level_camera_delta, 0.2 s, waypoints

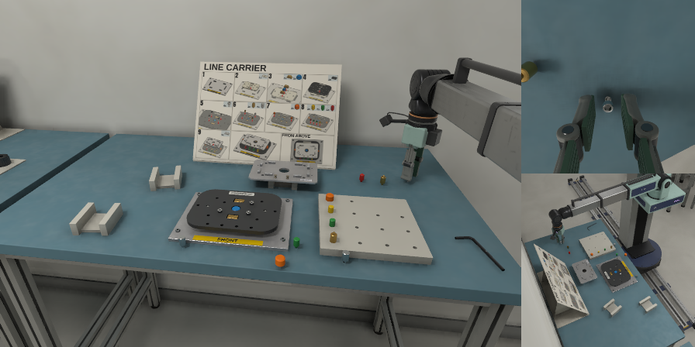R 392 401 777, 0 100 -1, 73 0 68, 25. Base. Camera 1279, 0 46 89, 100 0 0

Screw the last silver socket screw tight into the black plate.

R500500500501501500475 B500500500
